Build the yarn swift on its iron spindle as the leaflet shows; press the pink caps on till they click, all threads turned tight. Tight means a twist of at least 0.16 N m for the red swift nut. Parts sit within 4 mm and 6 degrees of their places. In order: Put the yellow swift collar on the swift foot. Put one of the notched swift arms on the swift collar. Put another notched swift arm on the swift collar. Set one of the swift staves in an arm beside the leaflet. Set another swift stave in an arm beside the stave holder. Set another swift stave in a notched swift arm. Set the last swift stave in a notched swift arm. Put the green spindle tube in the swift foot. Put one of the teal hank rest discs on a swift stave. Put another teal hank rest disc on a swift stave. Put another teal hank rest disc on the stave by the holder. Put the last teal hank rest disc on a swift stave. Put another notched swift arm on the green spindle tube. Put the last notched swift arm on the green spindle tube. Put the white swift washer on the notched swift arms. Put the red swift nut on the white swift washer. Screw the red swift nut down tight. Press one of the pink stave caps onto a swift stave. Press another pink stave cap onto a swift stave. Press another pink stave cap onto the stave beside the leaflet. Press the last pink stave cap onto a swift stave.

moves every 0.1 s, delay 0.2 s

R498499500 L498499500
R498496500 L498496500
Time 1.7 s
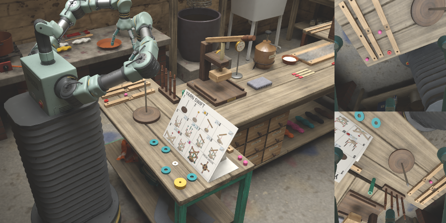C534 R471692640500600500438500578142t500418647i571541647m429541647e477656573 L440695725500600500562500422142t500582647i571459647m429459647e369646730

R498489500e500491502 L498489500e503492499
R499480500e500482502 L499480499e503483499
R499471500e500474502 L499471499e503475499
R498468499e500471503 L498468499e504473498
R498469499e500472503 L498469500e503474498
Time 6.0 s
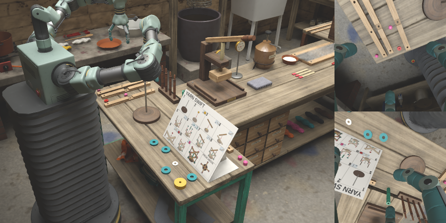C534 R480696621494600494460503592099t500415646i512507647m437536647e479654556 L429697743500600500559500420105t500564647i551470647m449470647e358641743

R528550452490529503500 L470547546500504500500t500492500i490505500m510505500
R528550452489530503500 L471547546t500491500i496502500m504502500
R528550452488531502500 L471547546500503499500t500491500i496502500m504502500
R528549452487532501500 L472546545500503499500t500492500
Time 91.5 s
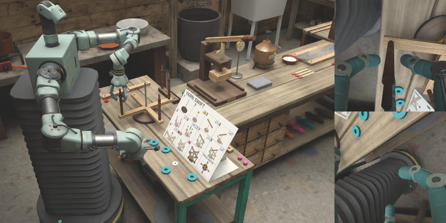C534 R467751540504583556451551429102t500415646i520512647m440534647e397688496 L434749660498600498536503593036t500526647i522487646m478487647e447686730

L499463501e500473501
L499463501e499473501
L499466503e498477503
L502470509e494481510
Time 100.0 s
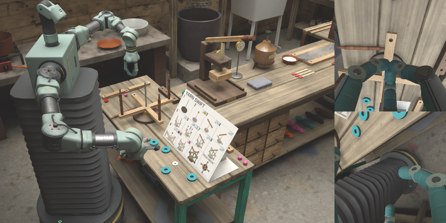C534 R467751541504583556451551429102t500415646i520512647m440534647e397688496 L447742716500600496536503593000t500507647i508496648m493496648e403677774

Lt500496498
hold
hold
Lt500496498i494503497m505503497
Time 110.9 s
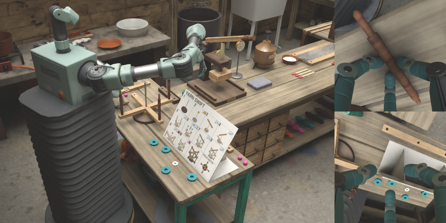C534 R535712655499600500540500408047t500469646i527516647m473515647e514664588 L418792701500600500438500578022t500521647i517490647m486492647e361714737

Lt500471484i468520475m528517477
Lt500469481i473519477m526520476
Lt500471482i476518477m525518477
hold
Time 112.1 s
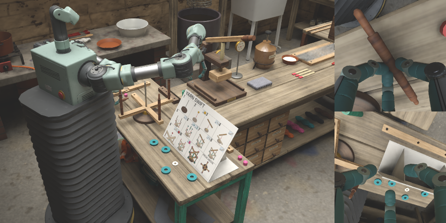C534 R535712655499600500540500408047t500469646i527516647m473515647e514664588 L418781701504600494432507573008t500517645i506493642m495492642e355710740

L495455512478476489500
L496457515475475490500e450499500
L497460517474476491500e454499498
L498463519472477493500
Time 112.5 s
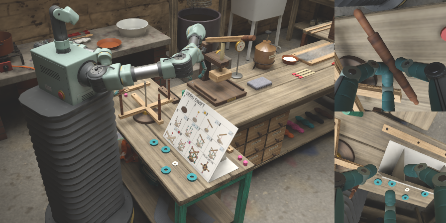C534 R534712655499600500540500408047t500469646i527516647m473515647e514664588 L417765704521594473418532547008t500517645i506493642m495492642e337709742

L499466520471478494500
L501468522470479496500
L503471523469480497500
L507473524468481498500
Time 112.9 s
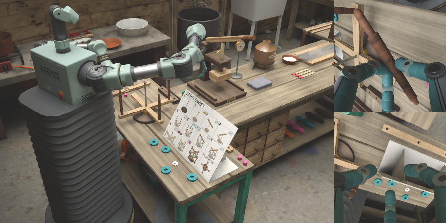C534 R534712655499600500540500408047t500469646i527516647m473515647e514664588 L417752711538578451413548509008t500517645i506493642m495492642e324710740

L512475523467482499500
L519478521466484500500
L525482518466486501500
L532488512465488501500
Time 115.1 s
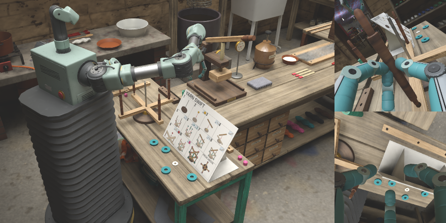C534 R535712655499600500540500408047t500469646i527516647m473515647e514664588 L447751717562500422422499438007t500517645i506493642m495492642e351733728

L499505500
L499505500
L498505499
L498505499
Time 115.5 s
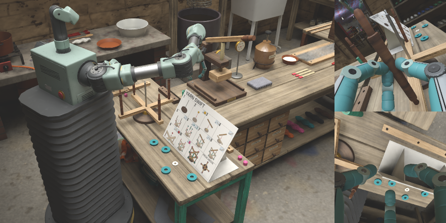C534 R535712655499600500540500408047t500469646i527516647m473515647e514664588 L447753718562501422422498438007t500517645i506493642m495492642e352734727

L498505499500500501500
L499505499
L499505500
hold
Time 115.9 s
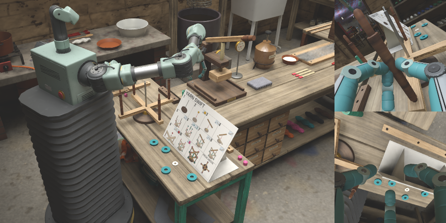C534 R535712655499600500540500408047t500469646i527516647m473515647e514664588 L447756717562501422422498438007t500517645i506493642m495492642e353734727

hold
hold
Lt500473483i476518478m524518478
L497498500t500482489i485512487m515512487
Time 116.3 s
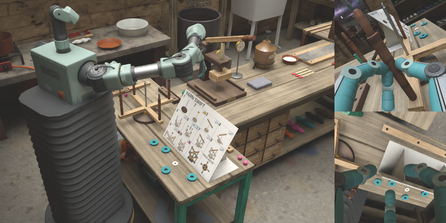C534 R535712655499600500540500408047t500469646i527516647m473515647e514664588 L447757718562502422422498438007t500517645i506492642m495492642e353734727

Lt500501498i505501500m494500500
Lt500515501i521492504m479491504
Lt500517501i522491504m477491504
Lt500514502i519491504m481492504
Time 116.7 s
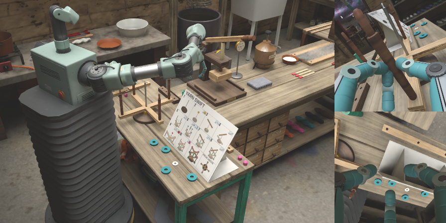C534 R535712655499600500540500408047t500469646i527516647m473515647e514664588 L446757718562502422422498438017t500521645i511491643m489491643e353734727

Lt500505501i509496501m491497501
Li503499500
Lt500499500
hold
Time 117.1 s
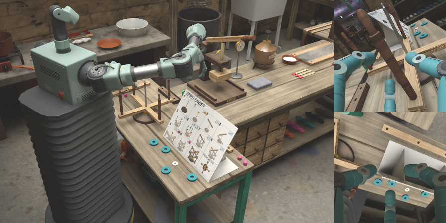C534 R535712655499600500540500408047t500469646i527516647m473515647e514664588 L446757718562502422422498438051t500534647i529483646m471483647e353734727

hold
hold
hold
hold
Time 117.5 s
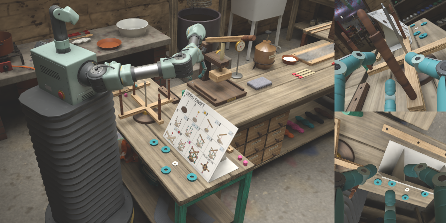C534 R535712655499600500540500408047t500469646i527516647m473515647e514664588 L446757718562502422422498438051t500533647i529484646m471483646e353734727

hold
hold
hold
R496503508 L491498509
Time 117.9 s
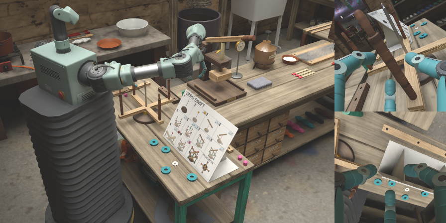C534 R535712655499600500540500408047t500469646i527516647m473515647e514664588 L446757718562502422422498438051t500533647i529484646m471483646e353734727

R494508517 L484498518
R491515529 L479498524503500498500
R490521537 L479498523506500495500
R488527545 L481495521512500490500
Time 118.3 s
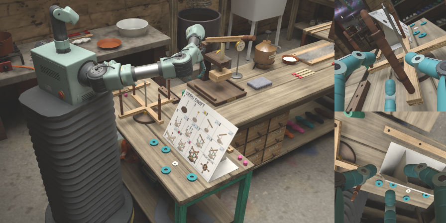C534 R533715660499600500540500408047t500469646i527516647m473515647e514665593 L442757723562502422422498438051t500533647i529484646m471483646e352732728

R486532550 L481494519517501486500
R485536552501500499500 L481491518523502482500
R485539552 L480489518527502479500
R487542548 L480487518530503477500
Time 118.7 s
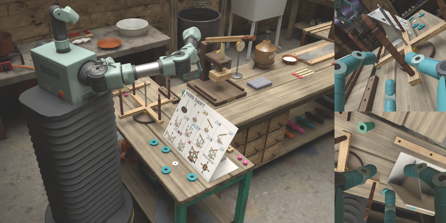C534 R529726677499600499540500408047t500469646i527516647m473515647e513671609 L436756730562507422423522440051t500533647i529484646m471483646e349729731

R488544543 L481487516531504476500
R491544533 L482487515531506476500
R493540523 L483486514531507476500
R496533512 L484486513531508477500
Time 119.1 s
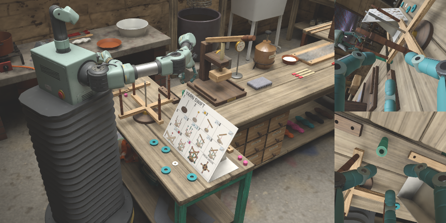C534 R526742693500600500540500408047t500469646i527516647m473515647e507680625 L430752737562517424433562459051t500533647i529484646m471483646e342724735

R497525505 L485486512530508477500
R499514500 L485487512530509477500
R499506499 L485487512530511477500
L485487511531512478500
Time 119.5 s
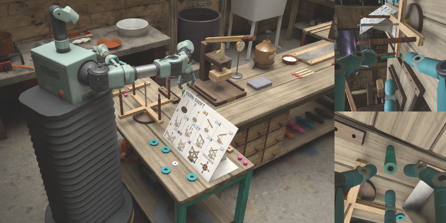C534 R525752697500600500540500408047t500469646i527516647m473515647e505686629 L424748742562528426452588493051t500533647i529484646m471483646e337719737

L485486511530513478500
L486486511530513478500
L486487511530514478500
L486486510530515479500
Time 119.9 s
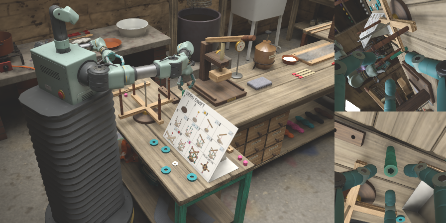C534 R525752697500600500540500408047t500469646i527516647m473515647e505686629 L419744747560538429479592532051t500533647i529484646m471483646e333714739

L485486510530516479500
L486486510529517480500
L486486511529518480500
L486486511529519481500
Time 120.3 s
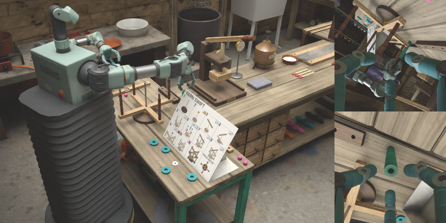C534 R525752697500600500540500408047t500469646i527516647m473515647e505686629 L414740752558548434511576564051t500533647i529484646m471483646e329709741

L485485511528520481500
L485485511528521482500
L485485510528522482500
L485484511528522482500
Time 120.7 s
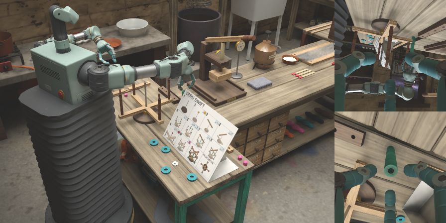C534 R525752697500600500540500408047t500469646i527516647m473515647e505686629 L409736756555557438543544579051t500533647i529484646m471483646e326703742

L485484511527523483500
L484483511527524484500
L483482512526525484500
L483482513526526485500
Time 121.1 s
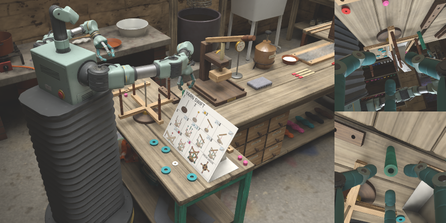C534 R525752697500600500540500408047t500469646i527516647m473515647e505686629 L404731761551565444570507571051t500533647i529484646m471483646e323697743

L482482513526526486500
L481480514526527486500
L480479514525528486500
L478477516524528487500
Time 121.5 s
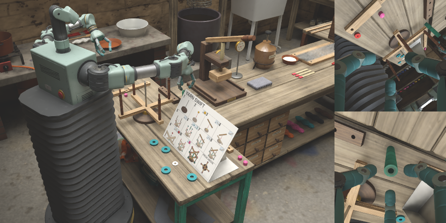C534 R525752697500600500540500408047t500469646i527516647m473515647e505686629 L397726767547573450586474543051t500533647i529484646m471483646e321690744

L477477517523528488500
L477476517521526490500
L478477515518523492500
L480479513514518494500
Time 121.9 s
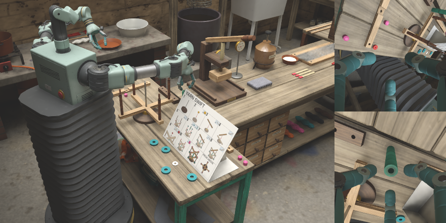C534 R525752697500600500540500408047t500469646i527516647m473515647e505686629 L389718773543579457589454503051t500533647i529484646m471483646e319682744

L484483510510514496500
L490489506506508497500
L496494502503504499500
hold
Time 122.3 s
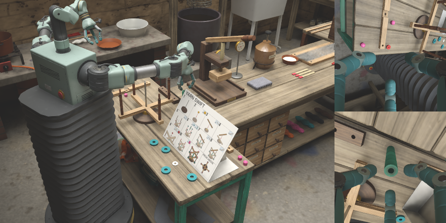C534 R525752697500600500540500408047t500469646i527516647m473515647e505686629 L383712778540582460584449480051t500533647i529484646m471483646e319676744

hold
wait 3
R500499497 L501498496
R501499496
hold
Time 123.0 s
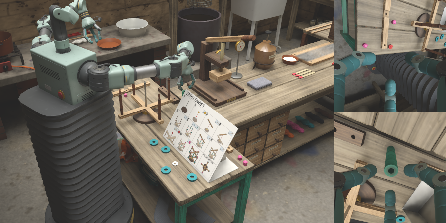C534 R525752697500600500540500408047t500469646i527516647m473515647e505686629 L383712778540583461584450479051t500533647i529484646m471483646e319676744

hold
hold
R499503499
R499509499500499500500
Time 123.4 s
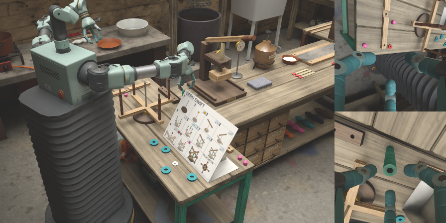C534 R525752696500600500540500408047t500469646i527516647m473515647e505686628 L383712778540583461584450479051t500533647i529484646m471483646e319676744

R499514499
R499517498
R500517498
R500516498
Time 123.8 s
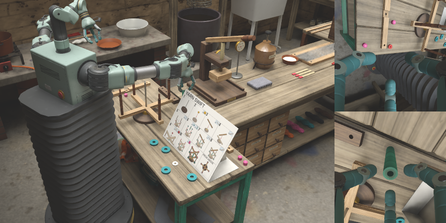C534 R525757697500600500541500409047t500469646i527516647m473515647e505689629 L383712778540583461584450479051t500533647i529484646m471483646e319676744

R500513498
R499509498
R499505498
hold
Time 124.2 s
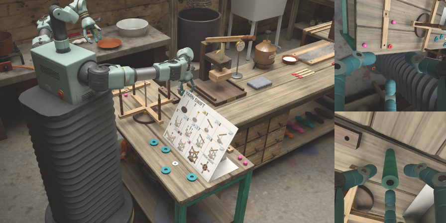C534 R525762697500600500540500409047t500469646i527516647m473515647e504692629 L383712778540583461584450479051t500533647i529484646m471483646e319676744

hold
hold
Rt500503500i496497500m504498500
Rt500504500i495497500
Rt500504500i495497500m504498500
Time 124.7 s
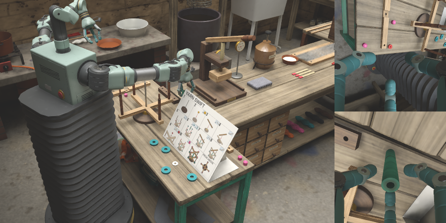C534 R525763697500600500540500409045t500469646i526515647m474515647e504692629 L383712778540583461584450479051t500533647i529484646m471483646e319676744

Rt500504500i495497500m504498500
Rt500504500i495497500m504498500
Rt500504500i495497500m504497500
Rt500504500i495497500m504497500
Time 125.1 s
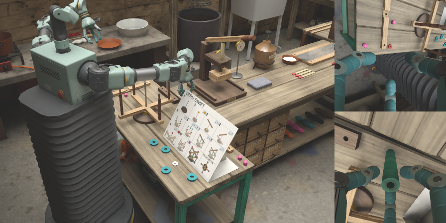C534 R525763697500600500540500409033t500475646i520512647m479512647e504692629 L383712778540583461584450479051t500533647i529484646m471483646e319676744

Rt500504500i495497500m504497500
Rt500504500i495497499m504498500
Rt500504501i495497500m505498500
Rt500504499i493496497m507496497
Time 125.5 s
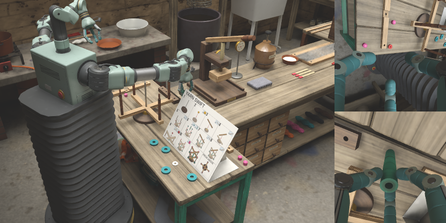C534 R525763697500600500540500409023t500479646i515509647m483510647e504692629 L383712778540583461584450479051t500533647i529484646m471483646e319676744

Rt500515492i479488486m521488487
Rt500525484i468482473m532482474
Rt500528482i465481470m535480471
hold
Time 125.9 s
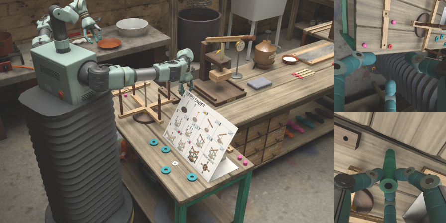C534 R525763697500600500540500409018t500482646i513506646m484509646e504692629 L383712778540583461584450479051t500533647i529484646m471483646e319676744

Rt500526484i466483472
hold
hold
R500489498
R500478498
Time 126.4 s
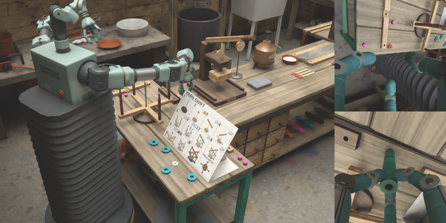C534 R525763697500600500540500409017t500483645i513506646m484509646e504692629 L383712778540583461584450479051t500533647i529484646m471483646e319676744

R498463498
R495452497
R490440495e505469497
R484433493499500501500e503464495
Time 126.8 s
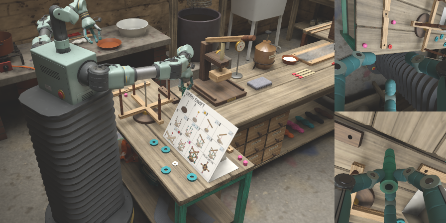C534 R524753696500600500540500409017t500483645i513506646m484509646e506686628 L383712778540583460584450479051t500533647i529484646m471483646e319676744

R477430490e503464493
R470428489e501459493
R462432488e500462492
R456438485499501501500i465484472m534479471
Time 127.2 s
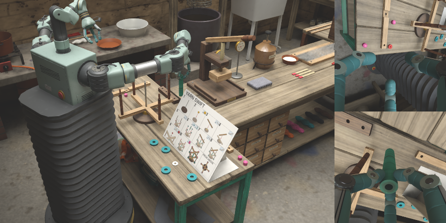C534 R517729694500600500540500409017t500483645i513506646m484509646e507673624 L383712778540583461584449479051t500533647i529484646m471483646e319676744

R451441485
R447445484
R442451483499500501500
R438456482
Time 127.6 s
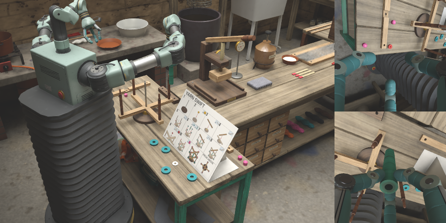C534 R501708690499600499540500408017t500483645i513507646m484509646e507661620 L383712778540583461584449479051t500533647i529484646m471483646e319676744

R439466482499500501500
R442475483
R451487486
R460497488
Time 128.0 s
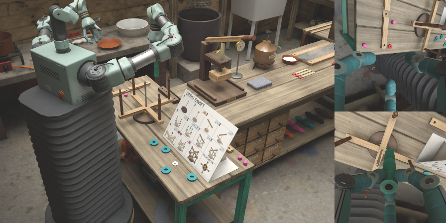C534 R479695684499600499540499408017t500483645i513507646m484509646e505653621 L383712778540583460584449479051t500533647i529484646m471483646e319676744

R474507492
R486513495
R495511497
hold
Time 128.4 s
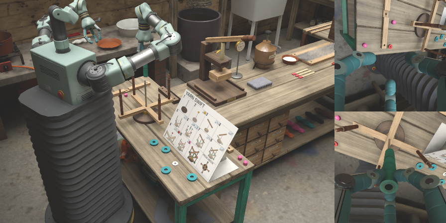C534 R468696681499600498540499408017t500483645i513507646m484509646e504655624 L383712778540583460584449479051t500533647i529484646m471483646e319676744

hold
hold
Ri465485473
R500501498
R500503498e501508503
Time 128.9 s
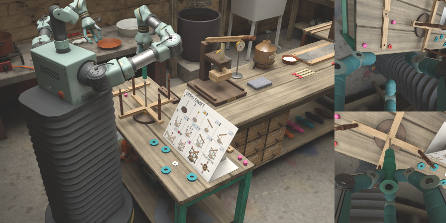C534 R468698681498600498540499408017t500483645i512507646m484509646e504656624 L383712778540583461584449479051t500533647i529484646m471483646e319676744

R500505498
R500505498
R500506498
R500506498
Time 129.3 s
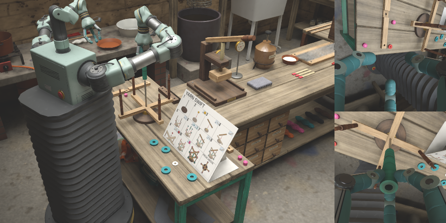C534 R468700681498600498540499408017t500483645i512508646m483508646e505658624 L383712778540583461584450479051t500533647i529484646m471483646e319676744

R500506498
R500506498
R500505498i467484473m536480470
R500505498
